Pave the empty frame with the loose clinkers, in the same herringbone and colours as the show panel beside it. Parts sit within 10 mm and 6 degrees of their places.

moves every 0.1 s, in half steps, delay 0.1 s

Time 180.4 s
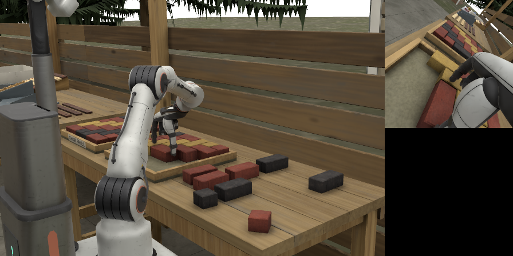C514 R464641733490599513441484579083t522495676i522634679m509564589r486561579l468560572e464555606

Rt500508501
R499498498
hold
R499494498t499503501i500501500
R500480497500500500500
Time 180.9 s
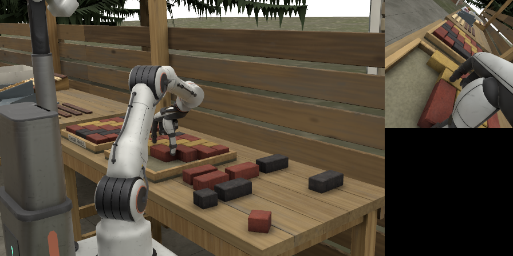C514 R464641733490599513441484579079t522498677i522634679m509564589r486561579l468560572e464555606

R505462494498500497500
R521448481493500493500t500502500
R539448468486500490500t500497500i500501500m500499505r500499502l501499502
R561462455485502489500t500495499i500502500m500499508r500495505l502496505
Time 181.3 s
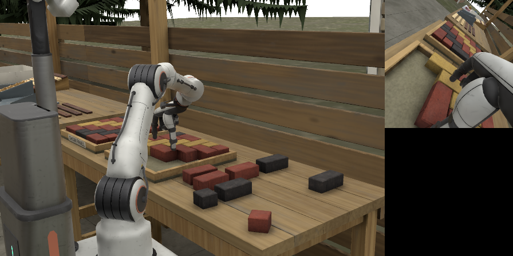C514 R465634732492599511441487580078t521501678i521635679m509564589r486561579l468560572e463554604

R576484445485502489500t501499499i500499499m499498516r500496514l502496512
R583498437490500492500t501506499i500493499r500498512
R584500434493500497500t501510500i500490500
R585500433t500511500i500487500
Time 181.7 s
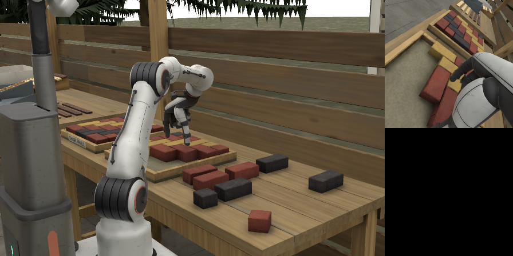C514 R481630720499600502441498581077t521499677i522633678m508561604r486556592l470555583e466552600

R584502434t500511500i500487500
R586502435t500510500i500488500
R583502437499502498500t500510500i500488500
R582500436t500510500i500495500
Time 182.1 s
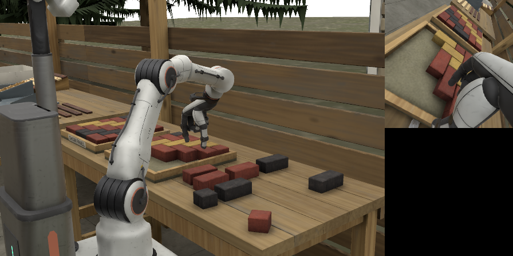C514 R499630706499600501441499581055t522513677i522617678m508562606r486557594l470555585e471549593

R584500434t500510500i500495500
R585502436497500500500t500501500i500496500m500500499
R586504435t500511498i501483498m501500496r500500497l500501498
R584504434t500502500i500498500m501500500r500500501l501500500
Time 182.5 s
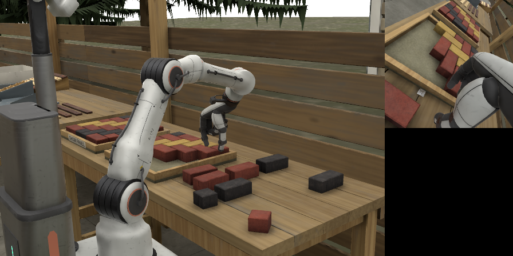C514 R517631693500600501442499582041t522523677i522610678m508562606r486557594l470555585e476548588

R579508438t500511499i500491499m500500499r500500499l500500499
R572514445497502500500t500497501i499507501m500500502r500500502l500500501
R560518456
R540518467
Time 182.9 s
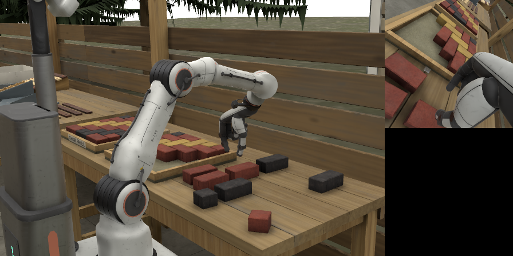C514 R534633680500600501443499582029t522530676i522601677m509562604r486557593l470556584e483550585

R524514478
R510506490
hold
R499498498
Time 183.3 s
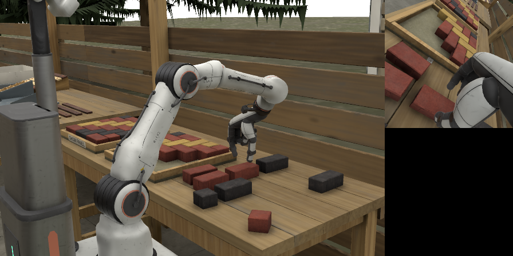C514 R540636675500600500443500582037t522526677i521607678m509562605r486557594l469556585e486551585

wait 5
R499498498
hold
hold
R499518498
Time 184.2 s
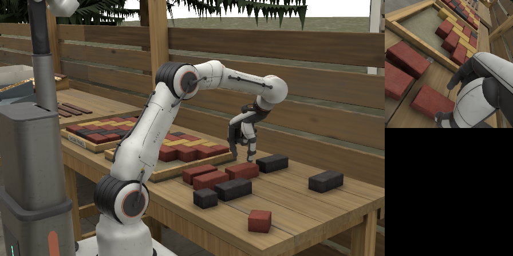C514 R540636675500600500443500582037t522526677i521607678m509562605r486557594l469556585e486551585

R497538500
R497546500
R499538498
R500526497
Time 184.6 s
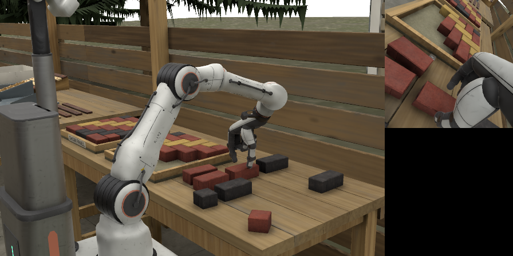C514 R540643676500600500443500582037t522526677i521607678m509562605r486557594l469556585e487552586

R499516496
R499506498
hold
R499498498
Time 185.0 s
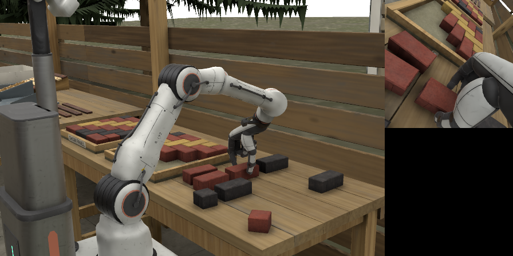C514 R540647675500600500443500582037t522526677i521607678m509562605r486557594l469556585e488553587

Rt500505500i500497500
Rt500510500i500491500
Rt500509500i500488500
Rt500502500i500499500
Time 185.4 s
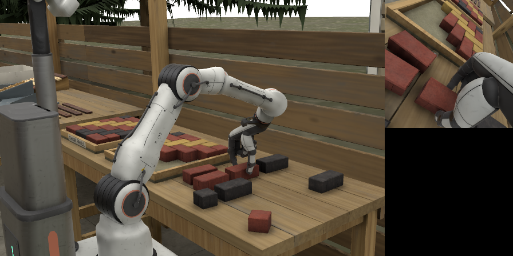C514 R540647675500600500443500582033t522528677i521604678m509562605r486557594l469556585e488553586

R499500498t501515497i502487497m500500498r500500498l501500498
Rt502530493i504474493m500500495r500500496l501500496
Rt503540488i505464489r500500496
Rm500500495r500500496l501501496
Rt503540488i505463488m500500496r500500496l501501496
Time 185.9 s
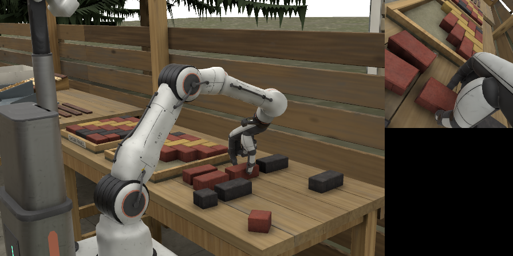C514 R540647675500600500443500582031t522530677i522603678m509562601r486557590l470556581e488553586

Rm500500496r500500496
Rm500500496r500501496l500501497
R497496500m500500496r500501496l500501497
R499482498m500500496r500501496l500501497
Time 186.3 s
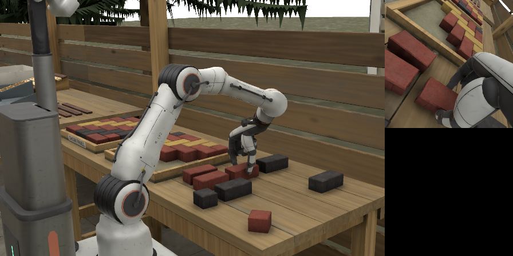C514 R540647675500600500443500582031t522530677i523603678m509562596r486557586l470557577e488553586

R499464498m500500496r500501496l500501497
R499432498
R494406502502504499500m500501497r499502498l500501498
R469410515500514500500
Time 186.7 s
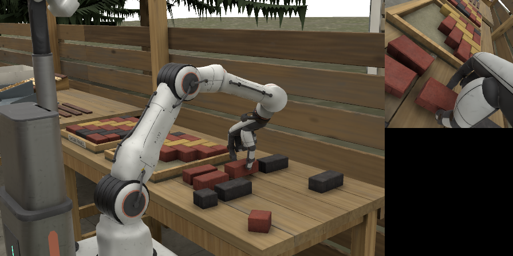C514 R540641675500600500443500582031t522530677i523603678m509562591r486558581l469559573e486552585

R442430528500526500500t504539489m500502499r499502499
R418462540500532500500
R412482545500534500500
R410496546500536500500
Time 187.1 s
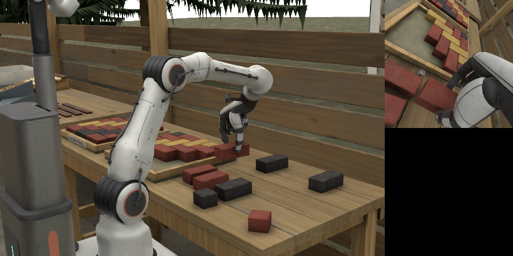C514 R529627681500600500458500591032t522530677i523603678m509564589r486560580l469559572e476545581

R412498545502536499500
R417496541502536499500
R420496539502536499500
R426496537503534498500
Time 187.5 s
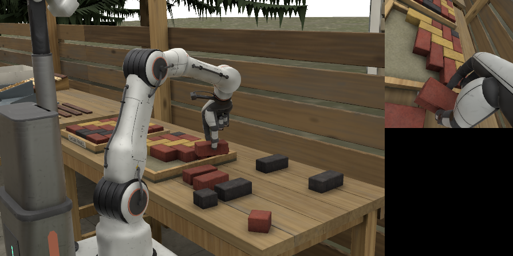C514 R510627692500600499483501599032t522530677i523603678m509564589r486560580l469559572e464540577

R431496534503530498500
R437496532503528500500
R443496527502526499500
R448496527502526499500
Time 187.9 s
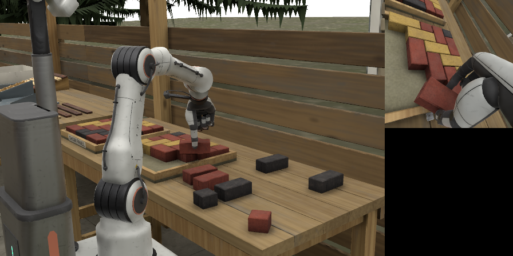C514 R495628700500600499507501600032t522530677i523603678m509564589r486560580l469559572e457538575

R448496527502524499500
R448496527502524499500
R448494527502524499500t505539489i503463489r500501499
R445496526500526500500
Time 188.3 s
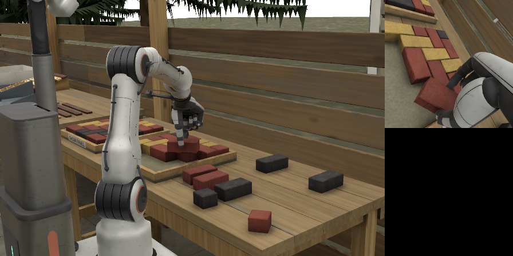C514 R484628706500600500525500597032t522530677i523603678m509564589r486560580l469559572e453538576

R443496527500526500500
R435494533502530499500
R427496536502532499500
R419496542502534499500
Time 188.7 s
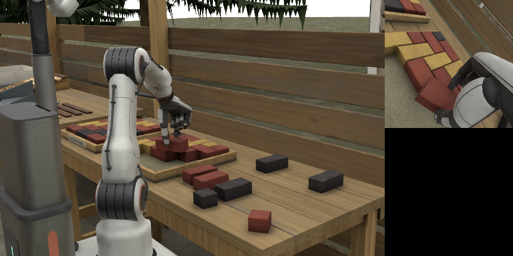C514 R472628713500600500544500590032t524530677i520602678m509564589r486561579l469559572e450540581

R416496544500536500500t502540488
R412496545501536502500
R410498546501536502500
R418498543500530500500
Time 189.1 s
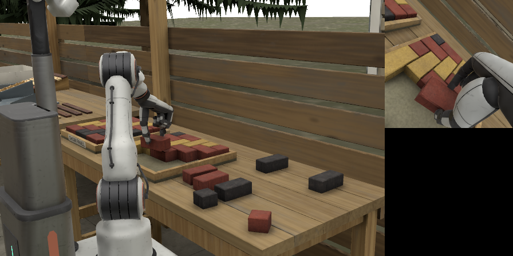C514 R454629723500600500566500575032t524530677i520603678m509564589r486561579l469559572e443545593

R434496534500522500500t501539489
R453496523500516500500
R470496513500510500500
R486496505
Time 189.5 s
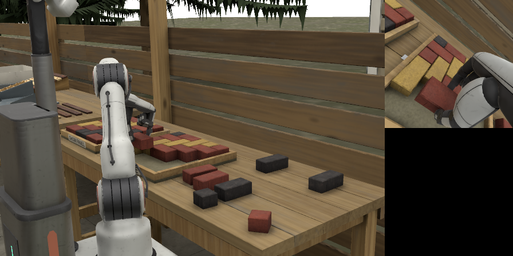C514 R439629731500600500579500561032t523530677i520603678m509564589r486561579l469559572e436553605

hold
hold
hold
Rt501539489
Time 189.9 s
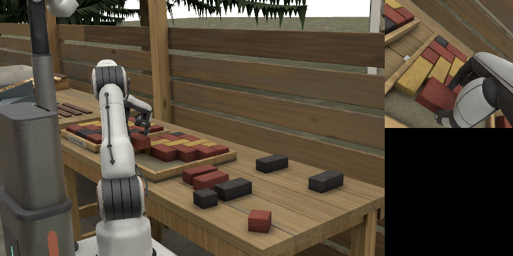C514 R437630732500600500580500560032t523530677i520603678m509564589r486561579l469559572e435555607

R500496497501498502500
R499502496501492502500
R499510496502492499500
R500516497
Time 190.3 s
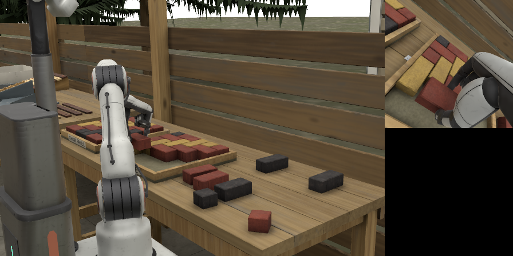C514 R437631732500600500579500562032t522530677i520603678m509564589r486561579l469559572e435554606

R500526497
R502536499
R499538498
R498530501t501539488i507462488
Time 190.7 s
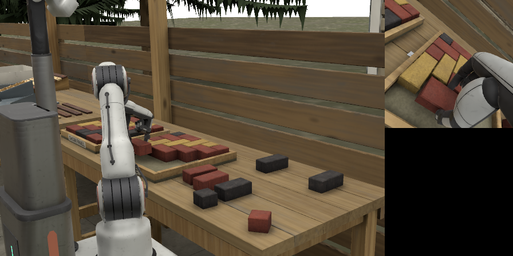C514 R437637732500600500578500563032t522530677i520603678m509564589r486561579l469559572e435554606

R498522501
R497512500
R499508498t501520496i501480496
R499500498t502500500i498500500
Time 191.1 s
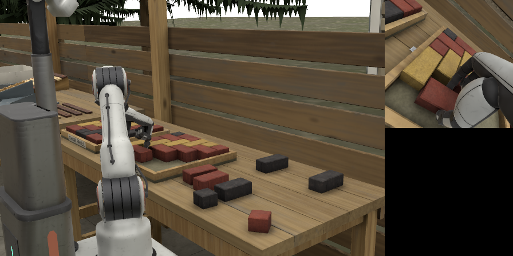C514 R437644732500600500578500563032t520530677i523603678m509564589r486561579l469559572e435556608

Rt502499500i498501500
Rt502499500i499501500
Rt502499500i500501500
Rt501498500i500502500
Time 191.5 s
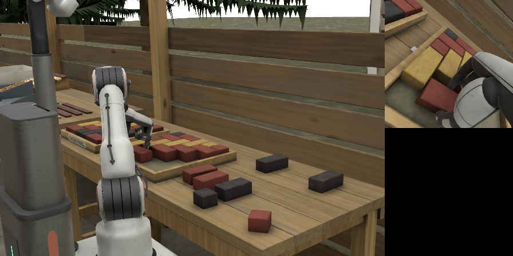C514 R437644733500600501578499563036t521527677i520606678m509564589r486561579l469559572e435556608

Rt501496500i500503500
hold
Rt500498500i501500500m500499505r500499502l500499502
Rt500501500m500498510r500497509l501497508
R499496498502500496500m500497511r500499507l500498506
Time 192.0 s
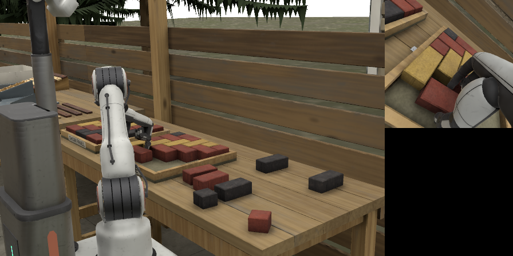C514 R437644733500600501578500563040t522524677i521608678m509563592r486560581l469559573e435556608

R497492495509500489500i500499500m500500509r500499504
R495490493516500481500m500500506r500500503l501498504
R494488492520500476500l502498504
R497490495520500476500t499501500m500500502r500501504l501499505
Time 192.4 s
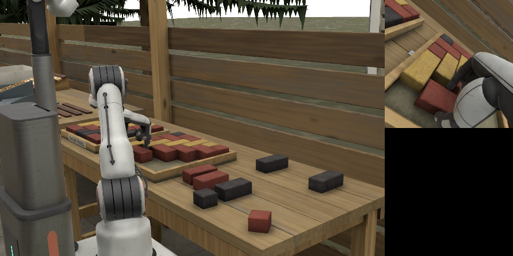C514 R437643732510599508577487562038t522525677i521607678m509562604r486558588l469556580e433554606

R499490498517500479500r500500503
R508494504513500484500r500500503
R520498511r500499502
R525500514
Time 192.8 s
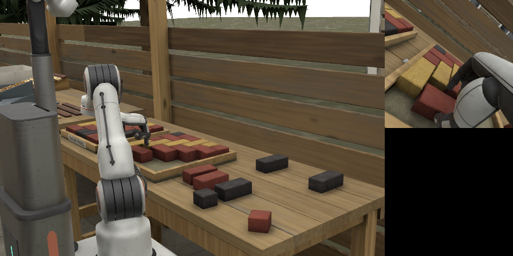C514 R437641733523595519574470560041t521522677i521607678m509562605r486558592l470555584e430553604

R525502514t501507499r500499501
R518500509t501508499
Rt501509499
R506500501t501509499
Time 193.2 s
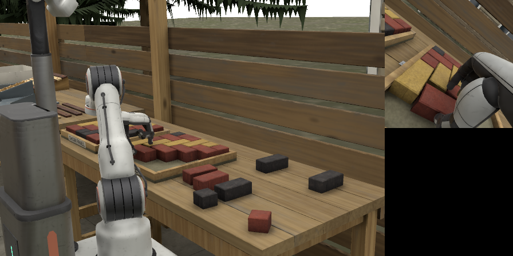C514 R441641736523595519574470560041t521522677i521607678m509562605r486557593l470555584e431554605

Rt501509499
hold
hold
hold
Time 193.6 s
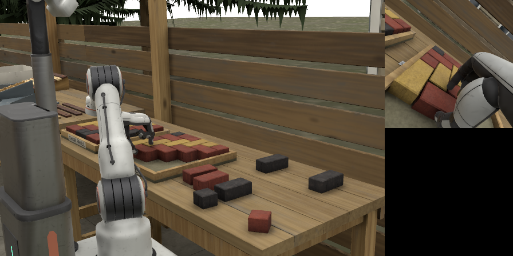C514 R441641736523595519574470560037t522526676i521607678m509562605r486557593l470555584e432554605

Rt500506500
Rt499505500
hold
Rt499503500
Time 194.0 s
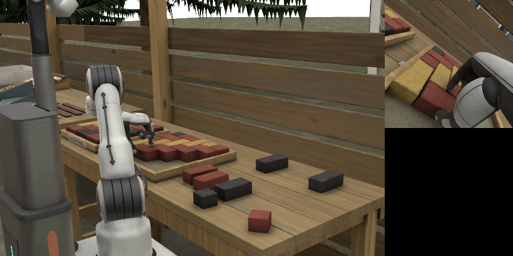C514 R441641736523595519574470560034t522528677i521607678m509562605r486557593l470555584e432554605

R502494499t499502500i500501500
R500480497497500502500t499501500m499500501
R503462493495500506500t499500500
R518446480489502515500m500500501
R538446464482502523500t500497500
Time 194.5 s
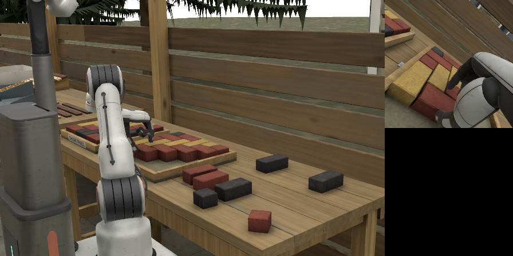C514 R441638736521596518575472561035t521529677i521608678m509562605r486557593l470555584e432553604

R558464447478502528500t500497500
R572484435478504528500t501497500
R578496426485506517500t501493500i500506500
R574498421493506507500t500488500i500511500
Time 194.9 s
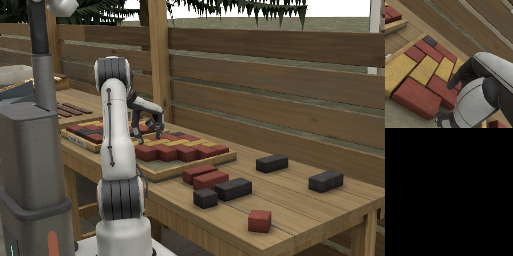C514 R452630724503600503579495561038t521526677i521608678m509562606r486557593l470555584e440547597

R575500419497506502500t500483500i500516500
R574502421498506501500t500482500i500517500
R574502421499506498500t500482500i500517500
R575500419499506498500t500486500i500513500
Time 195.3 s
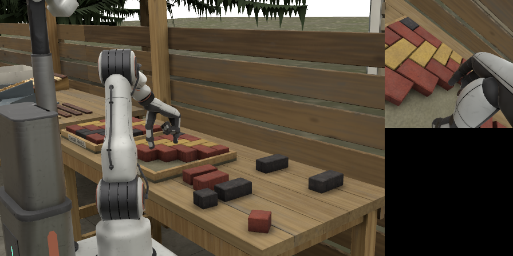C514 R467631708499600501581500558063t521509677i521624679m509562606r486557593l470555584e446540583

R573500420499506498500
R574502421499506498500
R573504422499506498500
R573506422499506498500
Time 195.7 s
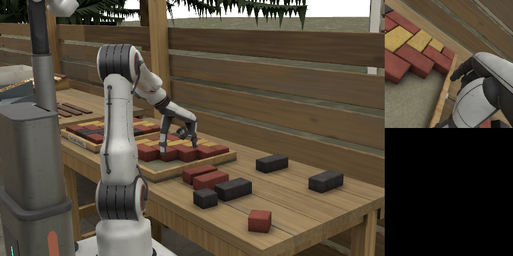C514 R483631690499600501584500555083t521495677i521638679m509562606r486557593l470555584e448536568

R566512430
R550518443497504500500
R536518460
R523512474499502498500
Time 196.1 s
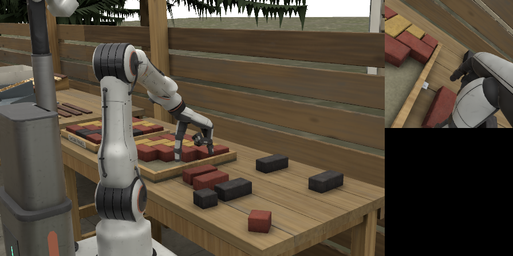C514 R497634676499600501585500552083t521495677i521638679m509562606r486557593l470555584e448535559

R511506488
hold
hold
hold
